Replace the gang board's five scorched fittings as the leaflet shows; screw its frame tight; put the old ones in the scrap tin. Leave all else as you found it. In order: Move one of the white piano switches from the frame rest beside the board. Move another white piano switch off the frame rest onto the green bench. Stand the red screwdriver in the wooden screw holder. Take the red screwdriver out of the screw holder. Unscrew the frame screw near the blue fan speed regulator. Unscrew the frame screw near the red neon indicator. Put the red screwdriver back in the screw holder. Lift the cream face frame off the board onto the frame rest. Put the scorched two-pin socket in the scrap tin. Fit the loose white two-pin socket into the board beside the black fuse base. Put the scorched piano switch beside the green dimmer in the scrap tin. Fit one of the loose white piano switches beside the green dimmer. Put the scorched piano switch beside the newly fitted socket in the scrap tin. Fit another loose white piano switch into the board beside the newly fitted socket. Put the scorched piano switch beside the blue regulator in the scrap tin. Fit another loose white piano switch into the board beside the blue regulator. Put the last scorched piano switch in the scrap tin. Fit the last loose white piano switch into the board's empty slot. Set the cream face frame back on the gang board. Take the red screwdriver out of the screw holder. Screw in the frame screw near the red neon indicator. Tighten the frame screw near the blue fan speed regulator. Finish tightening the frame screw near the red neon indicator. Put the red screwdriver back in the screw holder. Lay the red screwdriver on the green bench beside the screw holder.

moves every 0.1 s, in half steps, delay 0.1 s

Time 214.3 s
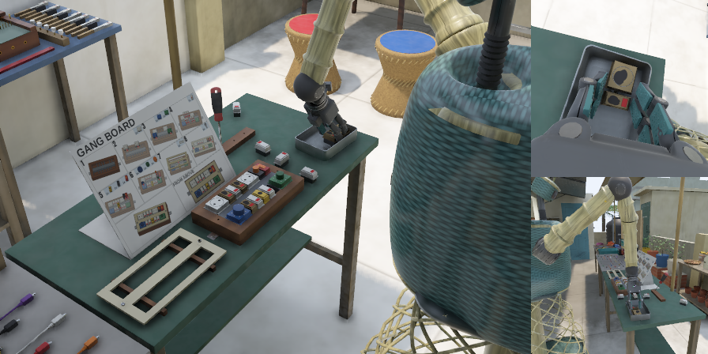C536 R550760680535585540575500434051e572599667

R495446497498494499507e538460485
R480442483492476501500e550456489
R462458471485454504500e549466496
R447476465481440506500e538478498
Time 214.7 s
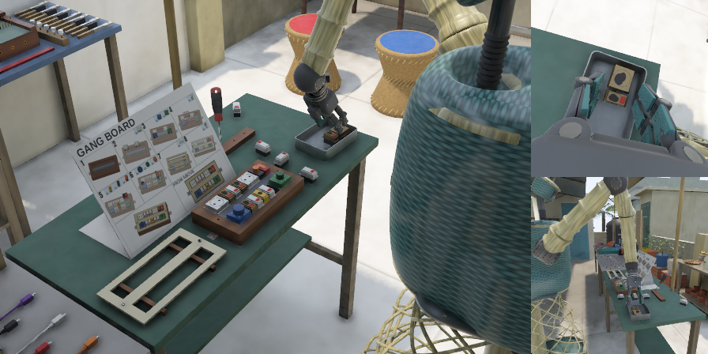C536 R549752678532586540580499440058e579592665

R439490462483432507500e528488502
R438494459487430505500e518494503
R440496457491428506500e512498501
R440498457494428508500e507498500
